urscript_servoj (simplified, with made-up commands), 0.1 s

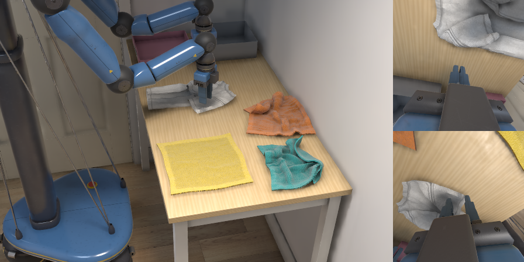R joints -12 23 86 0 -109 52, 556 -111 66, 0 0 -100, -64 -77 0, 30. L joints -10 31 79 0 -109 -80, 602 126 97, 0 0 -100, -100 0 0, 4. Torso joints 659. Base. Camera 200 -1659 1093, 16 79 -60, 98 -21 0
right: servoj([-0.2175, 0.3949, 1.5040, -0.0015, -1.8944, 0.9073])
right: rq_move(172)
left: servoj([-0.1713, 0.5354, 1.3749, -0.0036, -1.9069, -1.3982])
left: rq_move(244)
set_torso([0.659])
set_base([0.000, 0.000, 0.0000])

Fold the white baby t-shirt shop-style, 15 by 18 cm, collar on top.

right: servoj([-0.2259, 0.3885, 1.4967, -0.0021, -1.8813, 1.0377])
left: rq_move(236)
